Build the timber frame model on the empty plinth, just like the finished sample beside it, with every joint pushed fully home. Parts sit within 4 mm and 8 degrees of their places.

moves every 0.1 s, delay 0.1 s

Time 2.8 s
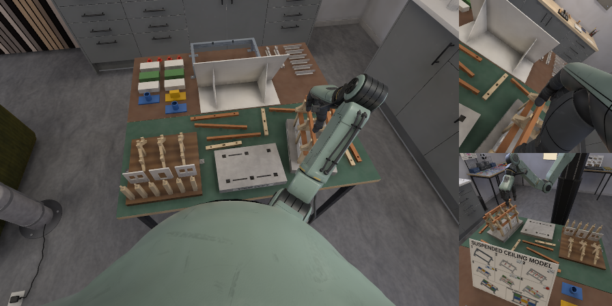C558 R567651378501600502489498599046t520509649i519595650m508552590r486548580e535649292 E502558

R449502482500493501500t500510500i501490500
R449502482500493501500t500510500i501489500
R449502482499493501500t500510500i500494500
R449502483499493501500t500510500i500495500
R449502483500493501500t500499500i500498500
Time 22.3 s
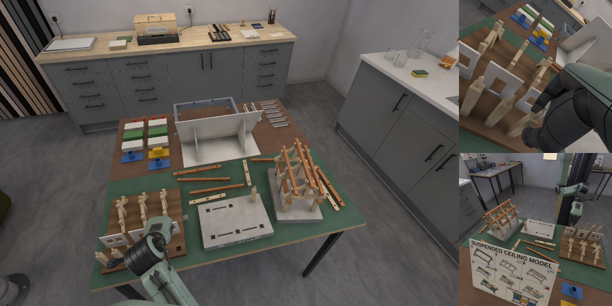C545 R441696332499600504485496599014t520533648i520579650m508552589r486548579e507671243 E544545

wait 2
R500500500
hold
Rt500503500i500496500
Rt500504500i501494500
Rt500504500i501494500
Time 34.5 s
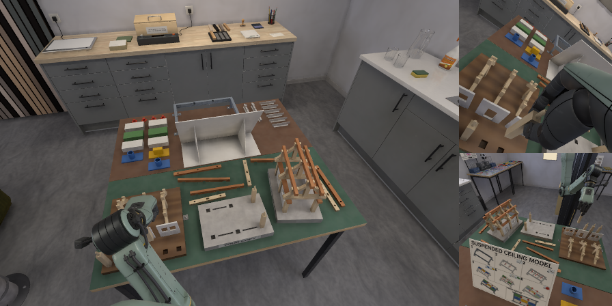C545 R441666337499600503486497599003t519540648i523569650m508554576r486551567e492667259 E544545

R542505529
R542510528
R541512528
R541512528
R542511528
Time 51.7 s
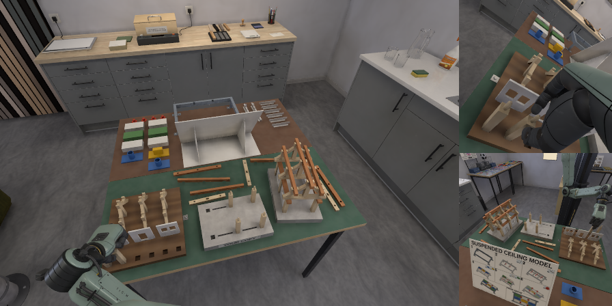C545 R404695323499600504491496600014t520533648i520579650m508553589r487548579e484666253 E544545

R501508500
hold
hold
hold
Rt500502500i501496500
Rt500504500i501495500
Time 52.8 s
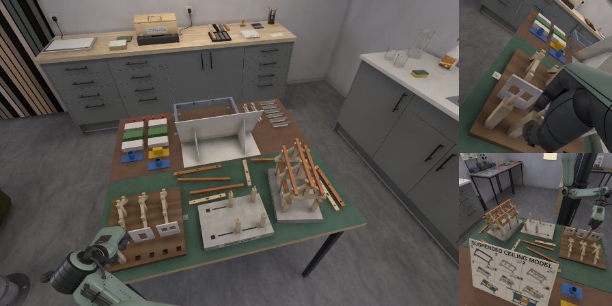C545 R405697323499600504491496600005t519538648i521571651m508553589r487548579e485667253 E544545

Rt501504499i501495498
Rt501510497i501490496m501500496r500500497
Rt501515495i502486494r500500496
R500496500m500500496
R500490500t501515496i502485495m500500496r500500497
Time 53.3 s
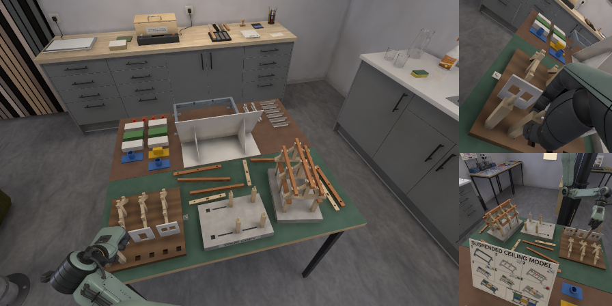C545 R405696323499600504491496600003t520540648i522569650m508553585r487548576e485667253 E544545

R503484500m500500496r500500497
R511481501m500500496r500500497
R524482504m500500496r500501497
R540486506
R550491507m500500497r500501497
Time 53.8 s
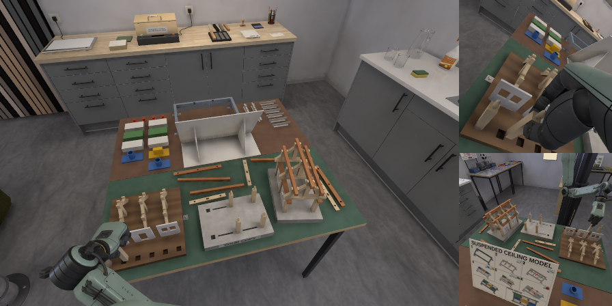C545 R413688324499600504491496599003t520540648i521569650m508553579r487549571e490668252 E544545

R552495508
R551496512m500501497r500501497
R549496517
R546497523
R544497528
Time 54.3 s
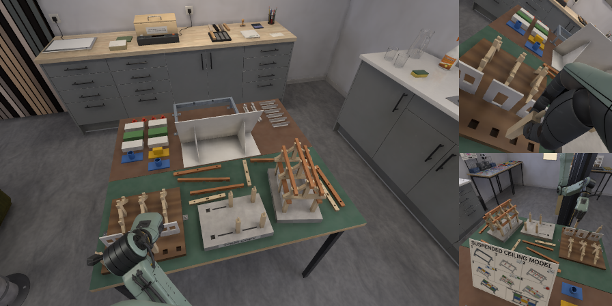C545 R443685333498600503490496599003t520540648i521569650m508554576r486551568e503670247 E544545

R541496533501500499500
R538497536
R535497539
R532497542
R531498543
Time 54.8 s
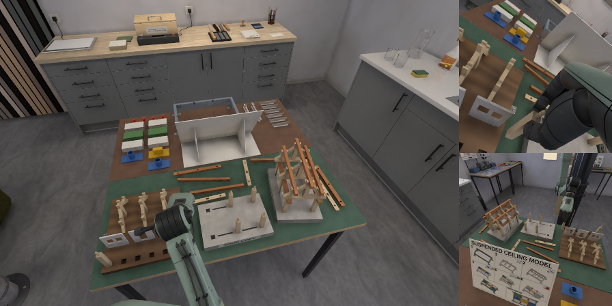C545 R462683352499600504490496599003t520540648i521569650m508554576r486551568e503669255 E544545

R531499542
R528502538
R523507532
R516511523
R508513512
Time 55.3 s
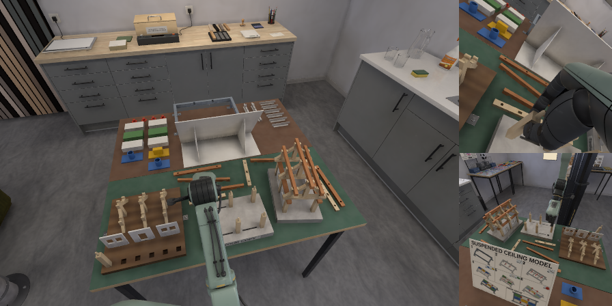C546 R477685372499600503490497599003t520540648i521569650m508554576r486551568e504667266 E544545

R502510504
R499505500
hold
R500500500
hold
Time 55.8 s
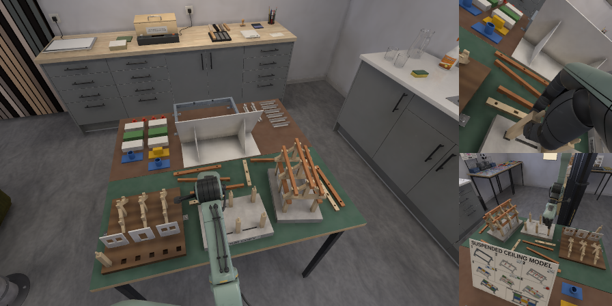C545 R478689374499600504490496599003t520540648i521569650m508554576r486551568e504667266 E544545

R500501500
R499504500
R499505500499500501500
R500505501
R501505502
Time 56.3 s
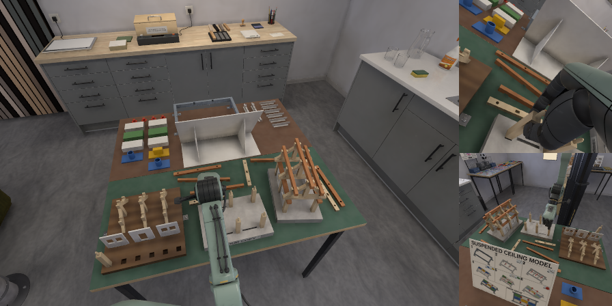C545 R478691375498600503490497599003t520540648i521569650m508554576r486551568e504667265 E544545

R501505501t502515496r500501500
R501507499
R500509499
R500509500
R500507500
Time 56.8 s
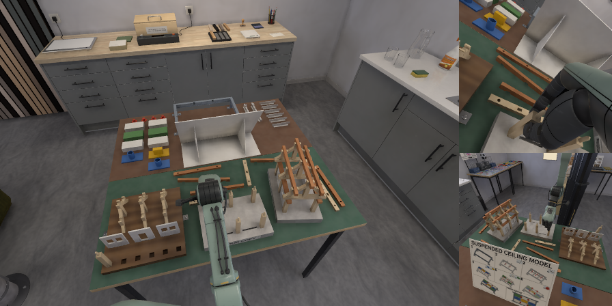C545 R478695375498600503490497599003t520540649i521569650m508554576r486551568e505668264 E544545

R500504500
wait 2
Rt501507498i501492498
Rt499500500i500499500
Rt500499500i500501500
hold
Rt501500500i500501500
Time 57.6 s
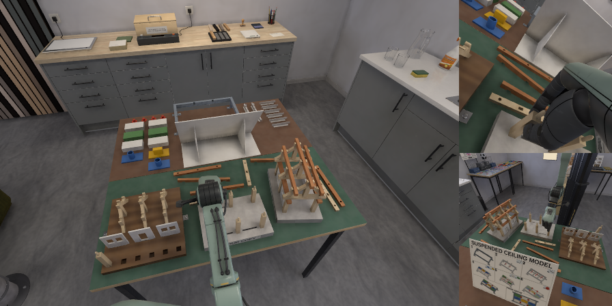C545 R478696375498600503490497599006t519538649i521571651m508554576r486551568e505668264 E544545

Rt501499500
Rt500495499i499505499m500500501r500500501
Rt500492500i499510499m500500502r500498505
Rt500495500i499508500m500498508r500499506
Rt500499500i500503500m500499505r500499506
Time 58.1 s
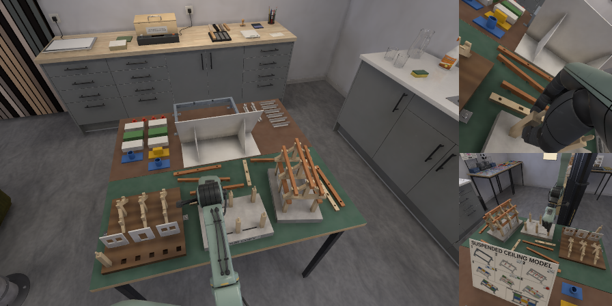C545 R478696375498600503490497599015t520532649i521578650m508554577r487550571e505668264 E544545

R500495500t500502500m500499508r500499506
R500487500i500499500m500500506r500498505
R495478497m500500506r500499504
R487470492
R476471485
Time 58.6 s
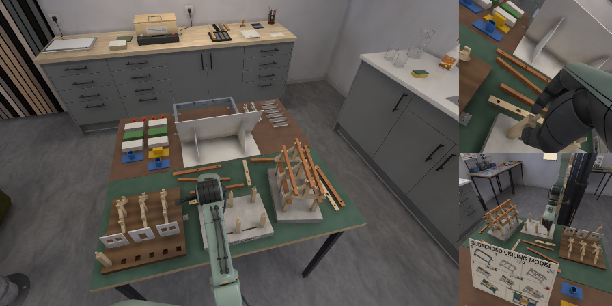C546 R476689373498600503491496599014t520533649i521580650m508552588r487548579e503667266 E544545

R465480479
R459489475500500499500
R457494473
R456497473
R456498473
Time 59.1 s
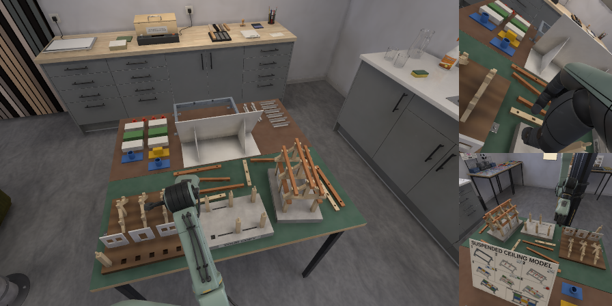C545 R456680361499600504491496599014t520533649i521580650m508552589r487548580e498667262 E544545

R457498473
R457498473
R456498473
R456497473
R457497473
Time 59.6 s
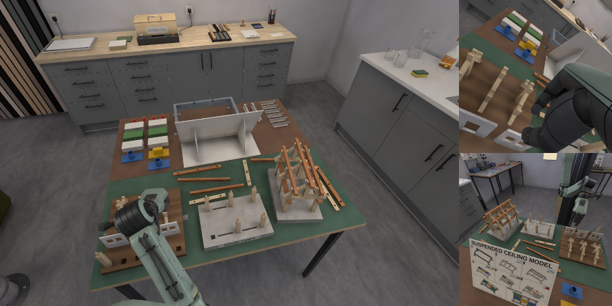C545 R432679345500600504491496599014t520533649i521580650m508552589r487548580e490667260 E544545

R457498473
R457498474
R457498473
R456498473
R457500473
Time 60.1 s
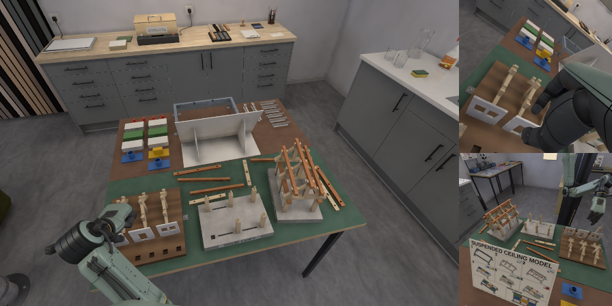C545 R408678330500600504491496599014t520533649i521580650m508552589r487548580e477664258 E544545

R463507477
R472516483
R484524490
R494528496
R500528499
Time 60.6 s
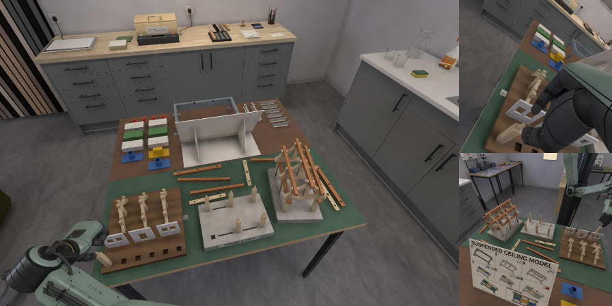C545 R392686320500600504491496599014t520533649i521579650m508552589r487548580e473662256 E544545

R501524500
R501519500500500500500
R500512500
R500507500
hold
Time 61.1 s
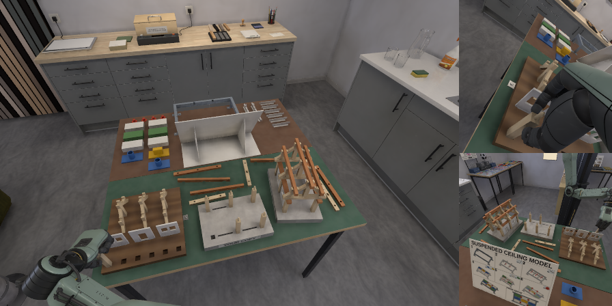C545 R392697320500600504491496600014t520533649i521579650m508552589r487548580e475663255 E544545

hold
hold
Rt500503500i500496500
Rt500505500i500495500
Ri501495500
Rt500504500i501494500
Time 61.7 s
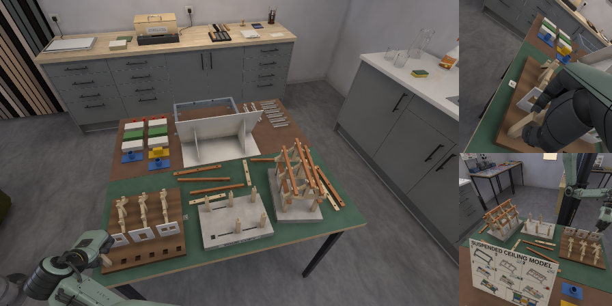C545 R392697320500600504491496599008t520537649i521576650m508552589r487548580e475663255 E544545

Rt500504500i501495500
Rt499504500i500495500
Rt500502499i500497499
Rt501508498i501491497m500500498r500500498
Rt502514496i503486495m500500496r500500496
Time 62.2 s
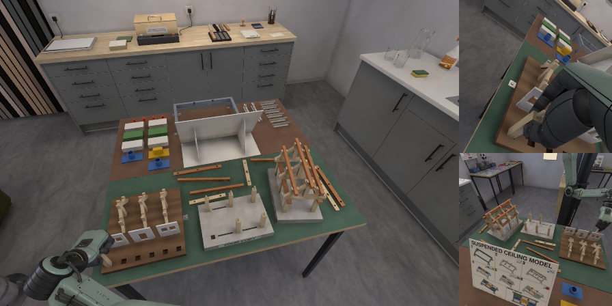C545 R392697320500600504491496599004t519539649i521571650m508553589r487548580e475663255 E544545

Rt501515495i502486495
R500497500t501516495i502485495m500500496r500500496
R500490500m500500496r500500497
R502481501m500500496r500500497
R506475501m500500496r500501497
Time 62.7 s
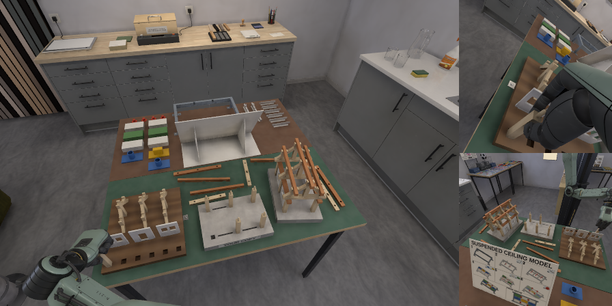C545 R392694320500600504491496599002t519541648i521570650m508553582r487549574e475663255 E544545

R517474504
R533478509m500500497r500501497
R546487512m500500497r500501497
R551496513
R552502513m500501498r500501498
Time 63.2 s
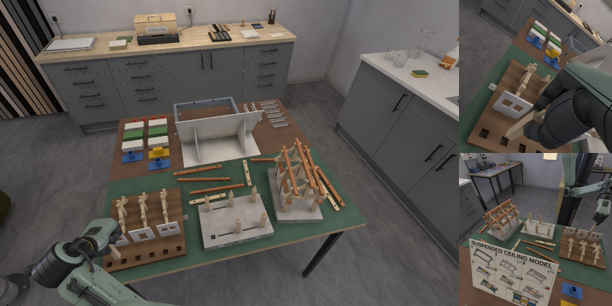C545 R411683325499600504491496599002t519541648i521570650m509553577r487550569e485666254 E544545

R552504514
R552504514
R552504513
R552504513
R551504514
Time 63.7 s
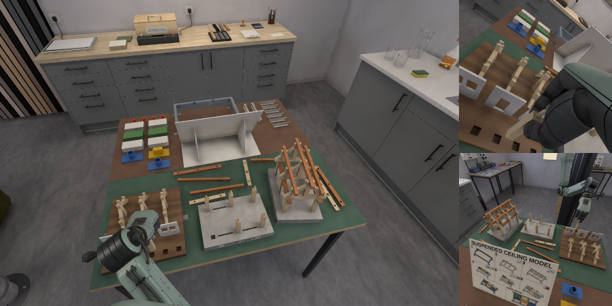C545 R438685332499600503490497599002t519541648i521570650m509554576r486551567e502670248 E544545

R551504513
R552504513
R552504514
R551504513
R547503512
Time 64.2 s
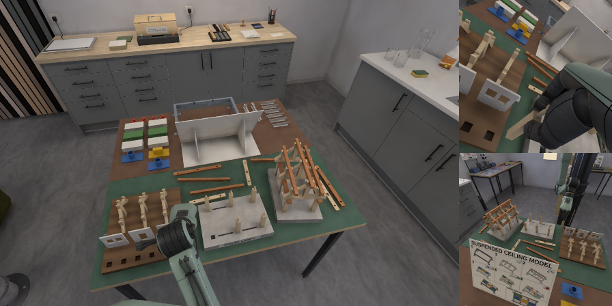C545 R467687340499600503490497599002t519541648i521570650m509554576r486551567e510671240 E544545

R541503511
R532503508
R522502506
R512501503
R504500501t503515496r500501500
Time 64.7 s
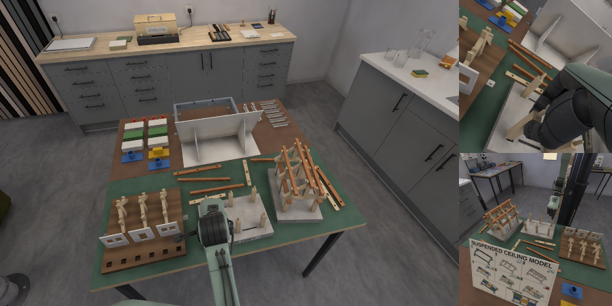C545 R485689345499600504490496599002t519541648i521570650m509554576r486551567e510671239 E544545

hold
hold
R500500500
R500501499
R500503498501499500500
